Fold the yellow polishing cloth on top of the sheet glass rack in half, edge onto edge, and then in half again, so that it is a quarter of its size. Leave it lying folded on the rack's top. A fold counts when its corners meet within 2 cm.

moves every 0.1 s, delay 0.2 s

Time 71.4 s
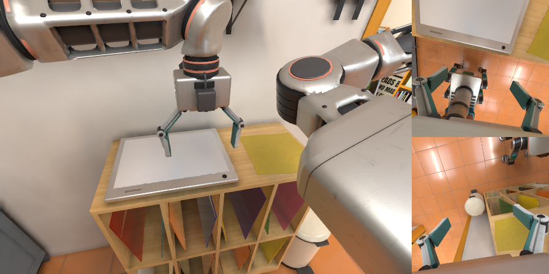C535 R621571339500600500402500480144e542533329 L496571336500600500598500520144e422511297

hold
R504496497496505498500
R510490493490513495497
R515481488482523489500
R518475484477530482500
R517469480473535474500
R514467478472537467496
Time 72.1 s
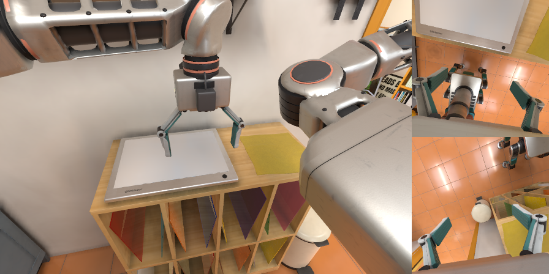C535 R625567336506599486400506497141e544534330 L496571336500600500598500520144e422511297

R509465478472537461500
R504465478473534456500
R497464478474531453500
R491465478475529450500
R485466480476526448500
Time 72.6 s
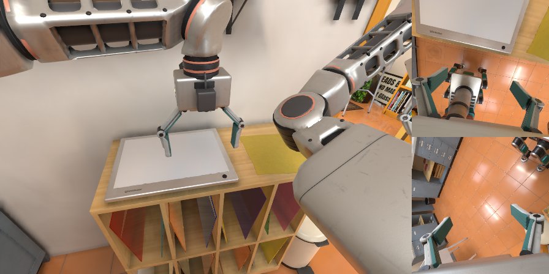C535 R629552327533573440427560532137e547550332 L496571336500600500598500520144e422511297

R480468482477524447497
R481475487482518458500
R488485493489511475500e519535492
R495494497495505490500e518519496
R492495497495505488500e516521494
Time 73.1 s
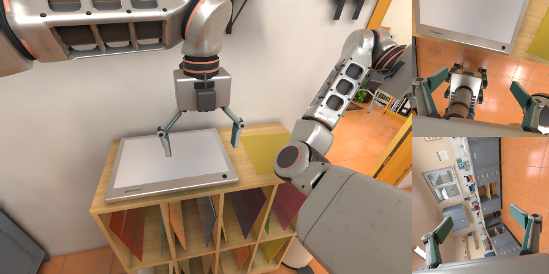C535 R623539319541520411497598521134e553577328 L496571336500600500598500520144e422511297

R481489494490509473500e518533487
R469483492484513457497e522545480
R461480492482516448500
R457482494481516445496
R455484497482516444500
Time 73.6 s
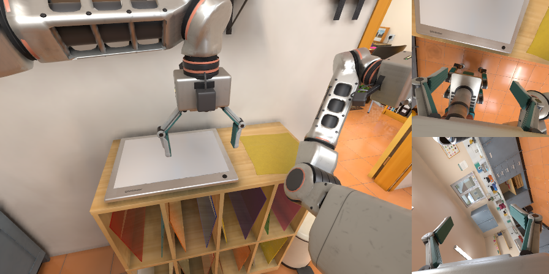C535 R616534317533494406535594506131e561590324 L496571336500600500598500520144e422511297

R453487500482517444500
R452490502483518445500e560521476
R450496506483519446497e562512477
R449503511484521447500e563505477
R448511516486523448500e565495478
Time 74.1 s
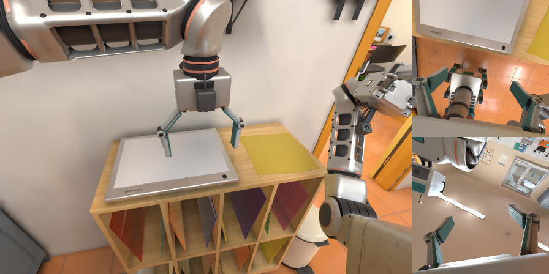C535 R596528317488459410589536472127e582606313 L496571336500600500598500520144e421511297

R449519521489526449500e565486481
R449526525495527450497e564475485
R451533530502528451500e561465491
R454539534511525453500e556452497
R458545537520522455500
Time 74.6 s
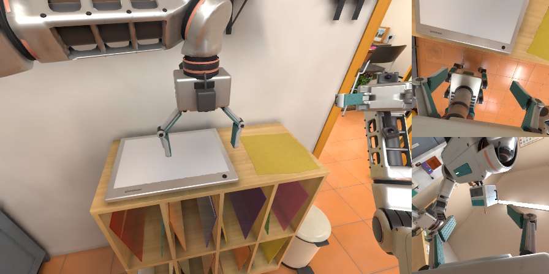C535 R574535324433475430573464442124e608604304 L496571336500600500598500520144e421511297

R463548538528516458497
R469551539535509461500
R475551540541501465500
R480550540545492469500
R483547538546484472497
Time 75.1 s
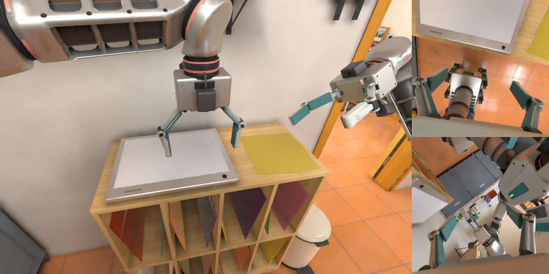C535 R556557342425549456526461412121e628576307 L496571336500600500598500520144e422511297

R485545537546476475500
R487542535544470477500
R489540534542464479500
R491538532539460480497
R492537531537456480500
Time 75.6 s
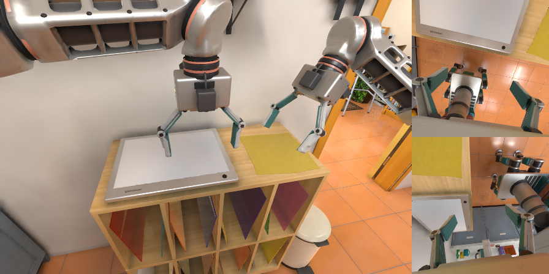C535 R550575355458589480547503412118e626562314 L496571336500600500598500520144e422511297

R493536529533454481500e490494508
R494534527529453482500
R495531524525455483496
R496528520521459484500
R496523517518465487500
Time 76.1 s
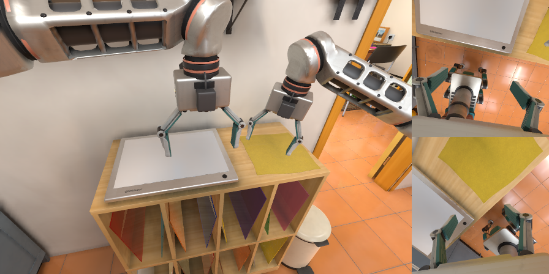C535 R547591368488599511593515466112e621557318 L496571336500600500598500520144e422511297

R497519514514471490500
R499514510510479493500
hold
hold
hold
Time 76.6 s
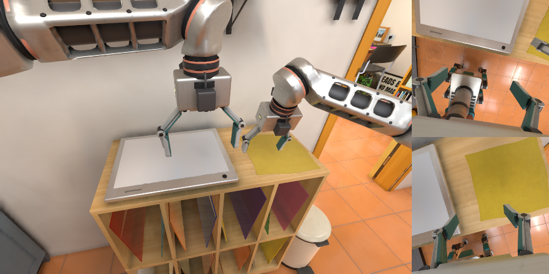C535 R546601375496595530599500515111e621558317 L496571336500600500598500520144e422511297

R500500500
R500500500500500500500
R500506497500500500460
R501518490500500499460
R501529485500501499460
R502533482500501499460
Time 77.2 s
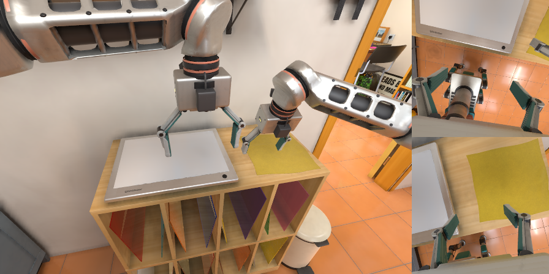C535 R546601374496595531599500515111e622558317 L496571336500600500598500520144e422511297

R501531486500501499460
R501527491500501499461
R500524496
R500521499
R500516500
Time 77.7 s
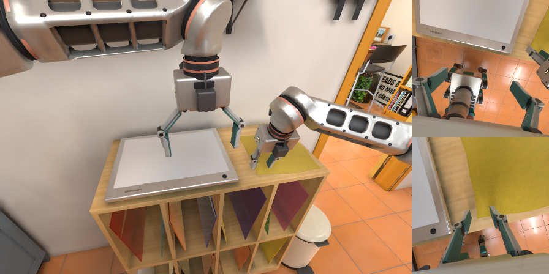C535 R546614369498595531599498514035e624564315 L496571336500600500598500520144e422511297

hold
hold
hold
hold
R502503501500500501490
R504503501500500501481
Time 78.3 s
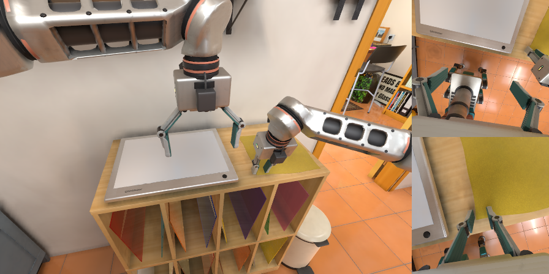C535 R546619368498595531599498513032e624566314 L496571336500600500598500520144e422511297

R507504501
R507504501500500500490
R508503501500500500494
R509503501500500500494
R507503501499500500493
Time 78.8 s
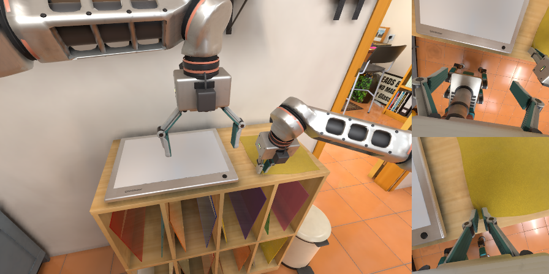C535 R548619369497595531599498513013e625567313 L496571336500600500598500520144e422511298

R505502500
R504497500499500501500
R506489501
R511476502
R516465503500500501500
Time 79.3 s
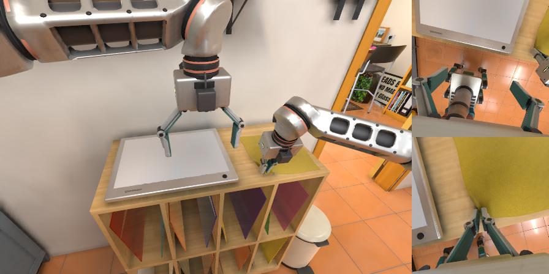C535 R550619369497595531599499513006e627566311 L496571336500600500598500520144e422511297

R526460504
R537462504
R547469506
R553477507
R554489507
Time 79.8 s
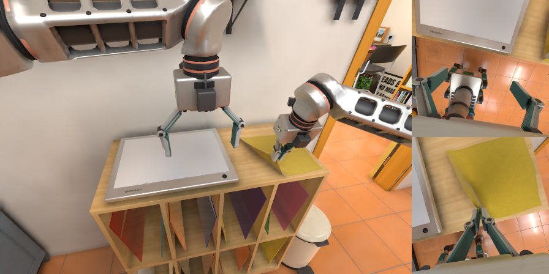C535 R560605370496595531599500514006e632560308 L496571336500600500598500520144e422511297

R551498507
R535503505
R519503503
hold
hold
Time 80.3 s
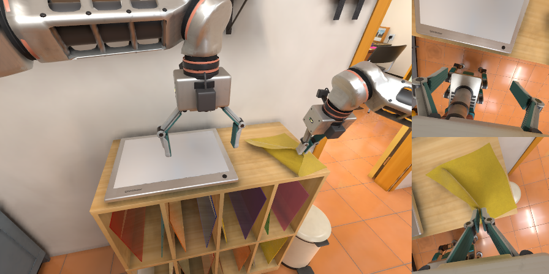C535 R581601373495595531599500514006e643556296 L496571336500600500598500520144e421511297

hold
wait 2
R514505500500496500500
R529511501500492500500
R541518501500489500500
R542521501500488500500
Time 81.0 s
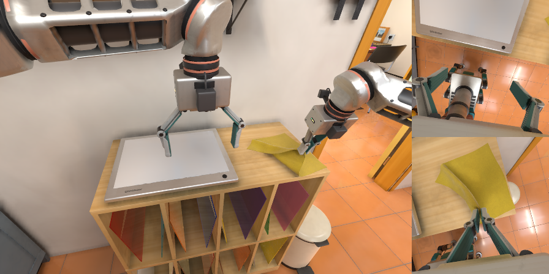C535 R582601373496595531599500514006e644556295 L496571336500600500598500520144e422511297

R539524501500488500500
R536525501500489500500
R528525502500492500500
R520522503
R510516503
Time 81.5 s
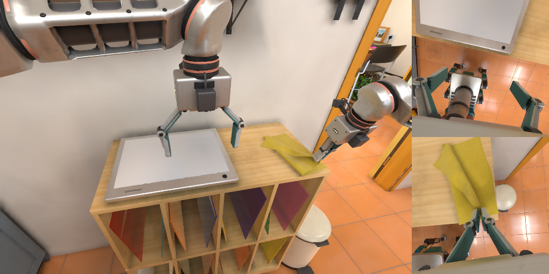C535 R598610374491595529595500531006e650555284 L496571336500600500598500520144e422511297

R506511502500500500514
R505505501
R506500501
hold
hold
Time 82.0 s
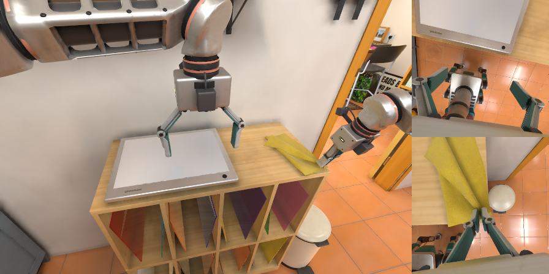C535 R604617375489595529594500535013e651555282 L496571336500600500598500520144e422511297

hold
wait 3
R500488501500500500508
R497478504501500500522
R483472515502500500500
R467476526502500500536
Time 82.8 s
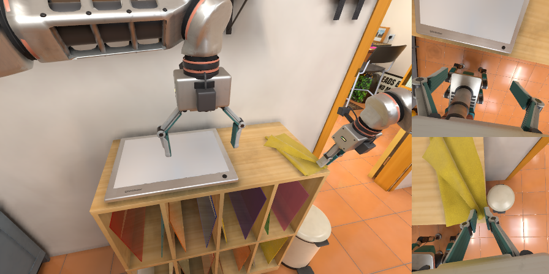C535 R605616375489595529594500534020e652555282 L496571336500600500598500520144e422511297

R455482534503500500500
R452486537503500501540
R453490535504500501540
R454493534504500501538
R455497534
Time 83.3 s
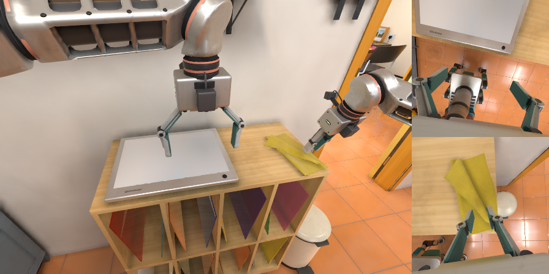C535 R592606385489594532594500534046e644557294 L496571336500600500598500520144e422511297

R456500533504500500500
R458502532504500501500
R459504531505500501500
R460506530504500501500
R463508528504500501500
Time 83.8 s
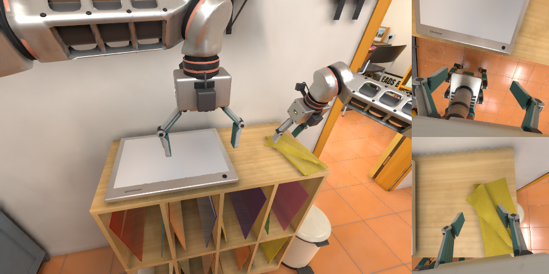C535 R573605400488593536594499534084e631560310 L496571336500600500598500520144e422511297

R474507520
hold
hold
hold
hold
